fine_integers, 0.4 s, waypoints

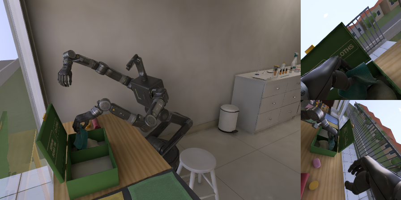R 695 -133 1073, 0 0 -100, 68 74 0, 28, tips 15 26 124, 21 68 126, 4 68 125, -13 69 122, -28 71 109. L 755 232 875, 33 -9 -94, -90 26 -34, 4, tips 18 -38 124, 22 -58 126, 5 -56 125, -13 -50 122, -27 -53 109. Base. Camera 978 1249 1419, -56 -75 -35, -80 60 -1
69475,-13297,107346,-11394,-29239,4,2764,1477,2557,12414,2090,6805,12562,417,6836,12550,-1260,6859,12160,-2786,7065,10895,75499,23194,87494,-17440,23194,-4038,401,1757,-3792,12394,2213,-5811,12601,462,-5576,12483,-1274,-5015,12174,-2714,-5256,10943,0,0,0

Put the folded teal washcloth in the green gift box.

69447,-13269,107363,-11396,-29246,12,2787,1488,2534,12417,2088,6795,12560,420,6842,12547,-1257,6898,12157,-2781,7082,10896,71582,24228,83971,-17435,23158,-4185,0,1926,-6712,10963,1988,-3892,11800,488,-4754,12090,-1270,-4988,12167,-2706,-5254,10944,10,5,0
